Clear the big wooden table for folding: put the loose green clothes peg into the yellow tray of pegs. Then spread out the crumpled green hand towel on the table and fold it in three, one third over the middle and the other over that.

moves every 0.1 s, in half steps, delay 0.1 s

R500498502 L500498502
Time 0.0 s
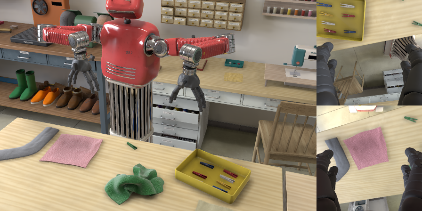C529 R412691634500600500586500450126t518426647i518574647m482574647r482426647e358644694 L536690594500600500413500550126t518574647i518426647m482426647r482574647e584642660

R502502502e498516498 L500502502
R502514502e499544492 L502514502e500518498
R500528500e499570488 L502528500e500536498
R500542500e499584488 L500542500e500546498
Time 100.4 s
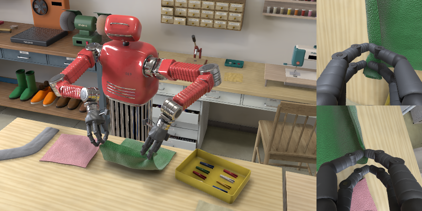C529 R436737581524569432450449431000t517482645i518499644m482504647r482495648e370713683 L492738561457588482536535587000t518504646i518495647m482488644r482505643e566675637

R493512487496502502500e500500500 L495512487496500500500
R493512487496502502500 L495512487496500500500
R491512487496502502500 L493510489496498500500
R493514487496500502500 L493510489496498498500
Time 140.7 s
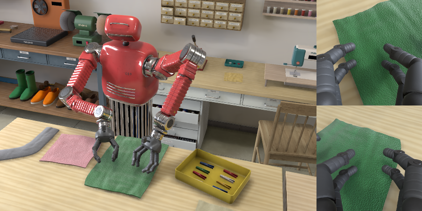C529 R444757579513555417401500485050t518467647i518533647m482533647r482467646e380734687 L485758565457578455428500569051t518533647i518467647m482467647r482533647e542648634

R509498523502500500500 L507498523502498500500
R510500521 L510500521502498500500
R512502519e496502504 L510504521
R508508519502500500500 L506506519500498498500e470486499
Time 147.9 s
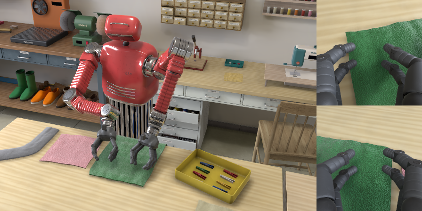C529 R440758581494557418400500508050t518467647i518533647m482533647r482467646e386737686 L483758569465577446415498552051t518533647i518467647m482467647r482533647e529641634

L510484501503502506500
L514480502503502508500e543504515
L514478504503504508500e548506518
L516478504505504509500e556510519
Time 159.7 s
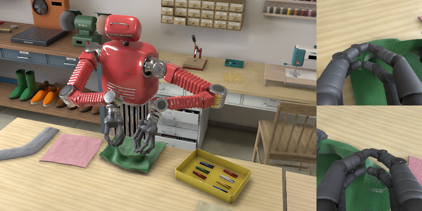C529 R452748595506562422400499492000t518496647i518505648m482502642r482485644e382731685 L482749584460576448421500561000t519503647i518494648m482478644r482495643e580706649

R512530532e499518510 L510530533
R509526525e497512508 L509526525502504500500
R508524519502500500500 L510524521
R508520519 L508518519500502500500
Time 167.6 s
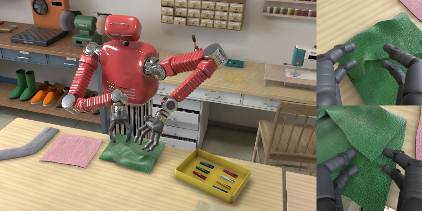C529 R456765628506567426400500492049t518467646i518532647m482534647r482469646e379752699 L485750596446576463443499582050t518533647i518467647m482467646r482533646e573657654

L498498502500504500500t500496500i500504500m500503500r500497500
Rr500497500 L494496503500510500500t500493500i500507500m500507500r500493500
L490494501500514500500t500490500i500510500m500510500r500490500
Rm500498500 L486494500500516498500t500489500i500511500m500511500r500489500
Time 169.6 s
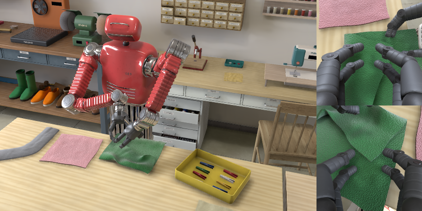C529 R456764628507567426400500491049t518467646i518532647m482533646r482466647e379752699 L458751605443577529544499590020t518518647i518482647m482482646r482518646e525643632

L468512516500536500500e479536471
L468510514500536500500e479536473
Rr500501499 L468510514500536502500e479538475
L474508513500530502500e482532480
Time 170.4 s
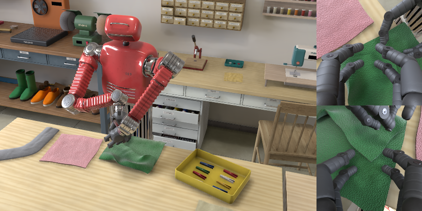C529 R456764628506567426400500492049t518467646i518532647m482533647r482467646e379752699 L448755610459577550577499564020t518518647i518482647m482482646r482518646e518656623

L500500502
L502512502e509514495
L504524504e517526490
Rr500500501 L507530505e515528490
L506530503
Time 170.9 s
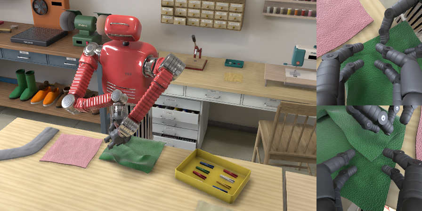C529 R456764628506567426400500492049t518467646i518532647m482533647r482467646e379752699 L448759610459576550577499564020t518518647i518482647m482482646r482518646e520660621

Rm500501500r500500501 L496524496500498502500
L488514484
L482504478
L479500475
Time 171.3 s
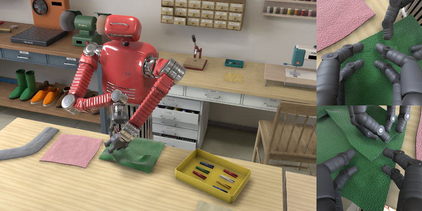C529 R456764628506567426400500492049t518467646i518532647m482533647r482467647e379752699 L447764609458576550576500565020t518518647i518482647m482482646r482518646e519663620

L475498475498500500500r500499500
L475498475m500498501e483522490
L475500473m500497501r500498500e491530489
L479502473m500497501e491536487
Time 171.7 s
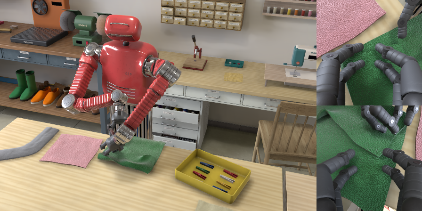C529 R456764628506567426400500492049t518467646i518532647m482534647r482467647e379752699 L442763604458576549577500564020t518518647i518482647m482484646r482519647e514666618

L479500475m500497501r500499500e491530491
L480498478e489528491
Rr500500499 L487500486e494518495
Lm500497501e498508498
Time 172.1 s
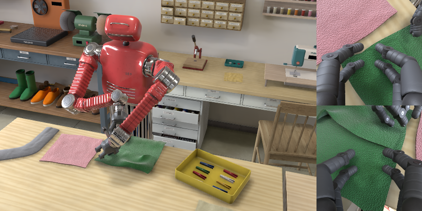C529 R456764628507567426400500491049t518467646i518532647m482534647r482467647e379752699 L437764598458576549576500565020t518518647i518482647m482483646r482519647e512673616

hold
Rm500499500
Lm500497501r500497499
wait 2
Rm500498501r500500501
R500492502 L500496500t500503500i500497500m500493501r500500499
R500478504 L500488500t500506500i500493500m500489501r500505499
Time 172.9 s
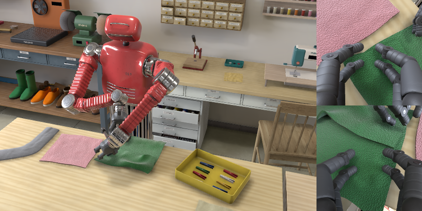C529 R455764628506567426400500492049t518467646i518532647m482534647r482467646e379752699 L437764598458576549576500565020t518518647i518482647m482482647r482519647e512673616

R497460510e497482488 L500482498t500509500i500491500m500484500r500510500
R490440517m500500499e494476483 L500474500t500510500i500489500m500482499r500513500
R473438525502504500500e487480488 L502468500t500511500i500489500m500490499r500512501
R449450540508510501500e478490499 L506462499500502500500t500510500i500489500m500494500r500511501
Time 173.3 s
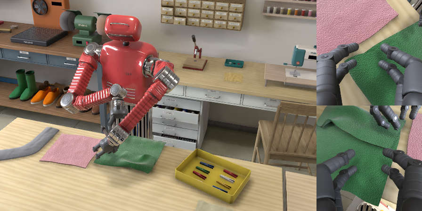C529 R454755631506567426400500492049t518467646i518532647m482532647r482467647e379749697 L437760597458576549576500565042t518529647i518471647m482465647r482529646e512672616

R432462551510512501500m500501500e467496510 L510458499498500498500t500507500m500498500r500507500
R423472554512514501500e460500519 L516462502494494495500m500499500
R421478555512514499500e459502523 L524466503493488493500
R419478555512514499500e457500523 L530470503493486493500r500501500
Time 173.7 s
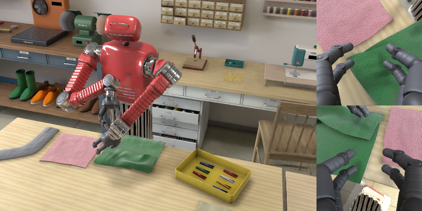C529 R439748641500573431400501501049t518467646i518532647m482533647r482467647e372747698 L439752597459579546575500567059t518538647i518463647m482462647r482537646e515666618

R419480555512514501500e438472515 L530476505493488493500
R419478553512514501500e414432508 L526478503495488493500
R422478551512514499500e408420512 L524480503495490493500
R432480549512514499500e424432517 L520484504497492494500
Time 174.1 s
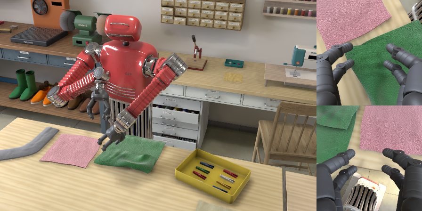C529 R422744653494578438401500510049t518467646i518532647m482533647r482467647e358741702 L445748597458583538568500574059t518538647i518462647m482462647r482538647e521658622

R447484538510510501500e445452520 L516486504496494496500
R461488528508508501500e460466518 L512488501496496498500
R476492517e477482511 L508492501498498498500
Re489494505
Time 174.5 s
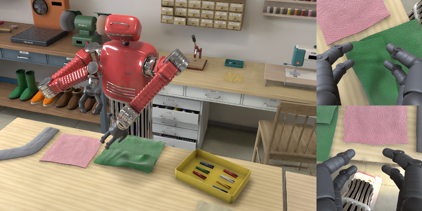C529 R411742661490582443401500517049t518467646i518532647m482533647r482467647e345730707 L448746597459585534565500576059t518538647i518462647m482462647r482538647e524653625

R498498502
hold
hold
R502494502 L500494502
R502486500e502490502 L502486502e491480505
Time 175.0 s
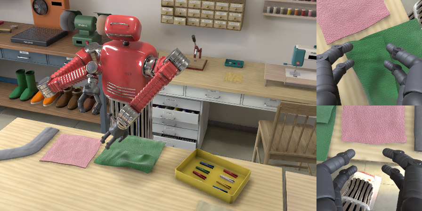C529 R410742661490582444402500517049t518467646i518532647m482533647r482467647e344729707 L448745597460585534565500576059t518538647i518462647m482462647r482538647e524653625

R502474500e501478506 L502472502e481458508
R500460502e503466508 L500458502e477446509
R500452504e503462506 L500452502e487448509
R502444502e508460503 L502444502e497450510
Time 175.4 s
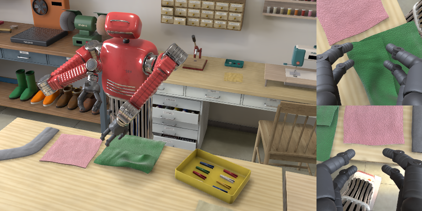C529 R410736661490582444402500517049t518467646i518532647m482533647r482467647e344725708 L448740597460585534565500576059t518538647i518462647m482462647r482538647e521646627

R502444502e508460503 L502446502e501454506
R502450502e505460507 L502450502e502458504
R500456502e503462508 L500456502e502460502
R500458500e503462508 L500456500e502460502
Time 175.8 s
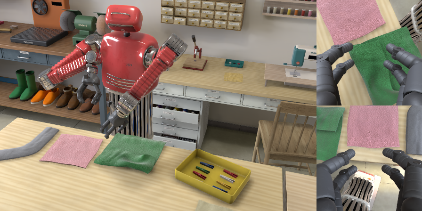C529 R410725661490582444402500517049t518467646i518532647m482533647r482467647e346716709 L448729597460585534565500576059t518538647i518462647m482462647r482538647e521636628

R500458500e503464506 L502458500e502462502
R502456502e504464504 L500456502e502462502
R502456502e504464504 L500458502e502462502
R500456502e504462504 L500456502e502462502
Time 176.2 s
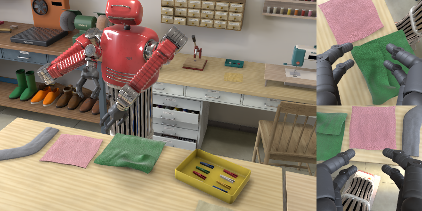C529 R410716661490582444402500517049t518467646i518532647m482533647r482467647e346707710 L448720597460585534565500576059t518538647i518462647m482462647r482538647e521627628

R500460500e501464506 L500460502e500462502
R500458502e501464506 L502458500e500462500
R502458502e501464506 L502458500e502462500
R502460502e501462506 L500460502e500462500
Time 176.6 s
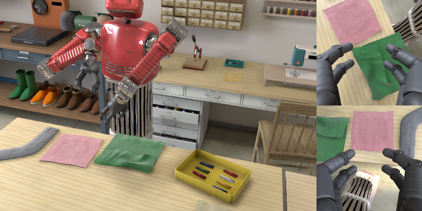C529 R410708661490582444402500517049t518467646i518532647m482533647r482467647e347699711 L448712597460585534565500576059t518538647i518462647m482462647r482538647e521619629

R502470502e499466510 L502470502e498466498
R500482502e499480508 L502482502e500480498
Le500494498
hold
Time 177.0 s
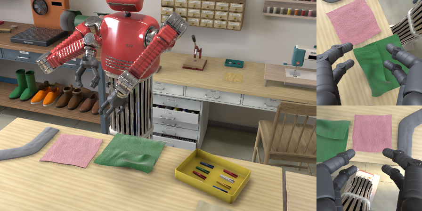C529 R410702661490582444402500517049t518467646i518532647m482533647r482467647e347693713 L448705597460585534565500576059t518538647i518462647m482462647r482538647e520612628

L500496500
hold
hold
hold
L502496498500498502500
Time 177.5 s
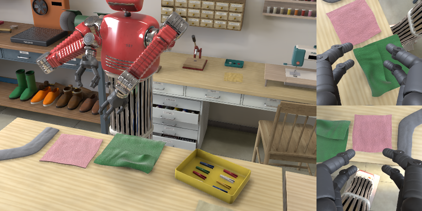C529 R410702661490582444402500517049t518467646i518532647m482533647r482467647e347693713 L448706597460585534565500576059t518538647i518462647m482462647r482538647e520612628

L507496495498498504500
L511496491495496507500
L516496488493494509500e524498505
L520496482493492511500e527498507
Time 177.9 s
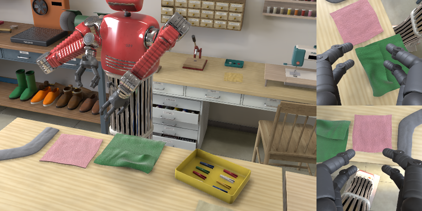C529 R410702661490582444402500517049t518467646i518532647m482533647r482467647e347693713 L450706595456584531563504578059t518538647i518462647m482462647r482538647e523613628

L523496476490490513500e534502506
L527500473488488515500e543506507
L531498471486488517500e549506510
L538500468484486518500e555508512
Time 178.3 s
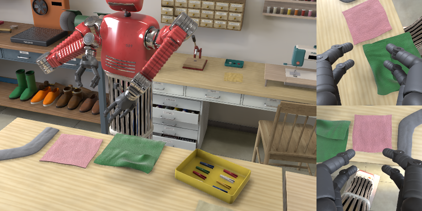C529 R410702661490582444402500517049t518467646i518532647m482533647r482467647e347693713 L454706589445581521556516582059t518538647i518462647m482462647r482538647e530613630

L544502467482482518500e561512515
L548504465482480518500e564516517
L554508464480478518500e568520520
L558512468480476516500e570524522
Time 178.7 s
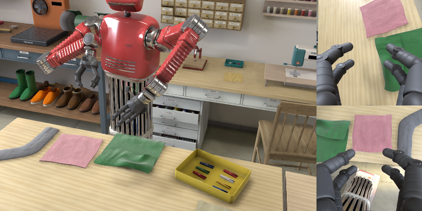C529 R410702661490582444402500517049t518467646i518532647m482533647r482467647e347693713 L463707581433574503541534585060t518538647i518462647m482462647r482538647e543616632

L564518471478474514500e573532527
L565524475479472512500e571538528
L569534480481470510500e571544530
L572542488483470506500e571550532
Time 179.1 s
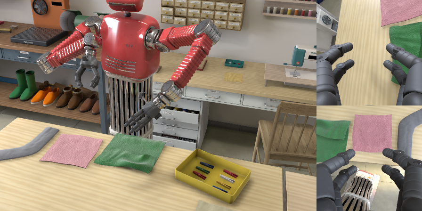C529 R410702661490582444402500517049t518467646i518532647m482533647r482467647e347693713 L477711574428565478520550584060t518538647i518462647m482462647r482538647e559622638

L569550498486470502500e567558534
L563558509488470499500e560562535
L558568521493470495500
L546574534497474494500
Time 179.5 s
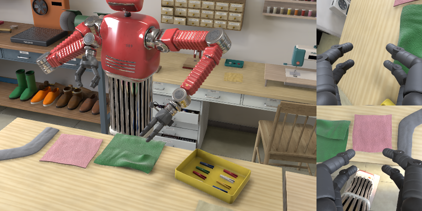C529 R410702661490582444402500517049t518467646i518532647m482533647r482467647e347693713 L493725574436562454498559581060t518538647i518462647m482462647r482538647e576638647

L537582549503476492500e544586537
L524582557507478489500e536584534
L513572558508480485500e527582531
R500498500 L509558547508480483500e519578530
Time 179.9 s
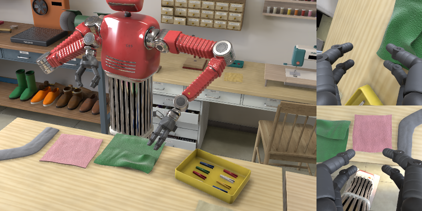C529 R410701661490582444402500517049t518467646i518532647m482533647r482467647e347693712 L499741583448567447490557582060t518538647i518462647m482462647r482538647e583652653

L506544537510480481500e509574523
L500536536512484481500e500566514
L492528537512488481500e495562509
L485530547516492482500
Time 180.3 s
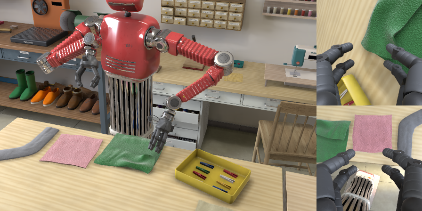C529 R410702661490582444402500517049t518467646i518532647m482533647r482467647e347693712 L500753592466578447487551585060t518538647i518462647m482462647r482538647e585671658

L478522550516496482500
L473520555518500482500
L469514559518506482500
L467508559518508482500
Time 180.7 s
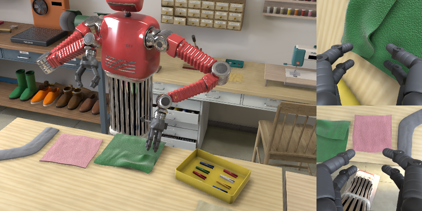C529 R410702661490582444402500517049t518467646i518532647m482533647r482467647e347693712 L495757603476587456492543590060t518538647i518462647m482462647r482538647e583681659

L467504559518510484500
L467500559518514484500
L470496555516516486500
L470492551516516488500
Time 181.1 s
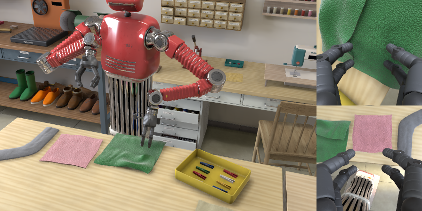C529 R410702661490582444402500517049t518467646i518532647m482533647r482467647e347693712 L489759616484594470505531595060t518538647i518462647m482462647r482538647e577692657

L475490545514516487500
L477488544512516487500
L482488538509516489500e471530493
L484488532509514491500e474526495
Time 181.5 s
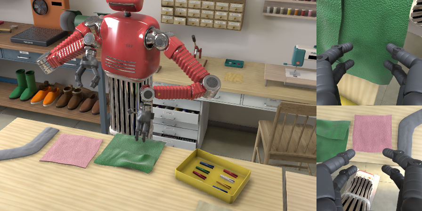C529 R410702661490582444402500517049t518467646i518532647m482533647r482467647e347693712 L484757626490598480519521596060t518538647i518462647m482462647r482538647e570698655

L487488529507512493500e477520493
L489488525505512493500e481514494
L492490517505510494500e485510494
L494492513504506496500
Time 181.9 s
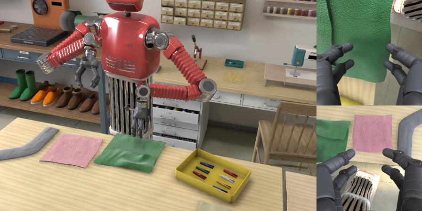C529 R410702661490582444402500517049t518467646i518532647m482533647r482467647e347693713 L481755632494599485529516594060t518538647i518462647m482462647r482538647e565703653

L497494510502504498500
hold
hold
L502500502
L503508508492500501500
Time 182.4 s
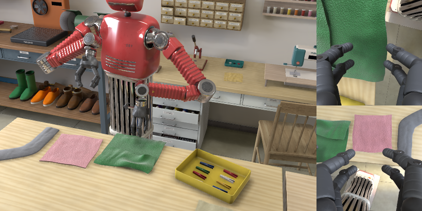C529 R410702661490582444402500517049t518467646i518532647m482533647r482467647e347693713 L480754633495599487532514594060t518538647i518462647m482462647r482538647e564704653

L504520515483498504500
L507530523477498507500
L507536527473500509500
L505536523475500507500
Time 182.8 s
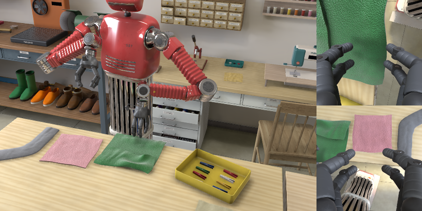C529 R410702661490582444402500517049t518467646i518532647m482533647r482467647e347693713 L481758635493597477530525592060t518538647i518462647m482462647r482538647e567704657

L503534512481500506500
L500534504487500505500
L498534498489500505500
L495522487
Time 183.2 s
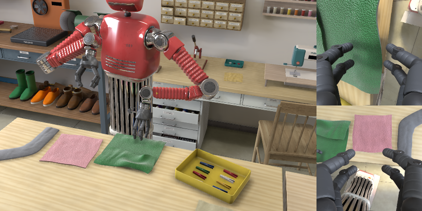C529 R410702661490582444402500517049t518467646i518532647m482533647r482467647e347693713 L482766638488592463529539587060t518538647i518462647m482462647r482538647e570706663

L494508479
L493496473
L493490475
L496480485
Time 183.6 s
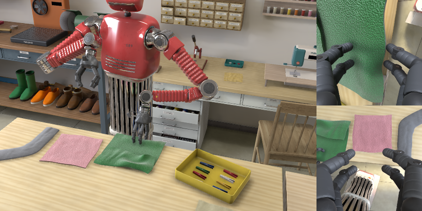C529 R410702661490582444402500517049t518467646i518532647m482533647r482467647e347693713 L480769634487591460528542586060t518538647i518462647m482462647r482538647e569708663

L497472494
L498470496
L499472494
L498482496
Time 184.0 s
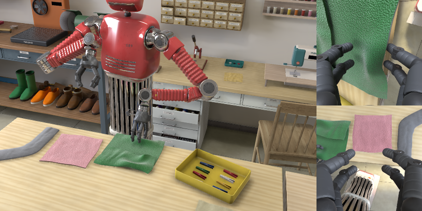C529 R410702661490582444402500517049t518467646i518532647m482533647r482467647e347693713 L479765631487591460528542586060t518538647i518462647m482462647r482538647e569707661

L500492498498500500500
hold
hold
hold
